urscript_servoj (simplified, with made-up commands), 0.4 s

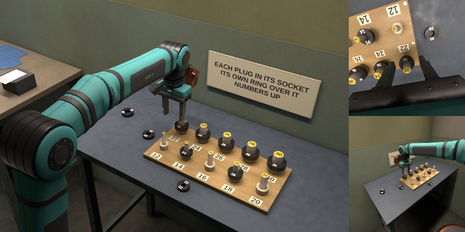R joints -1 5 93 0 82 5, 707 10 99, 0 -1 -100, 8 100 -1, 56. Camera -194 -516 830, 71 41 -58, 50 -86 0
servoj([-0.0170, 0.0829, 1.6316, -0.0064, 1.4231, 0.0940])
rq_move(125)

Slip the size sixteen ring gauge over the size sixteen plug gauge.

servoj([-0.1483, 0.0664, 1.7609, 0.0037, 1.3141, 0.2375])
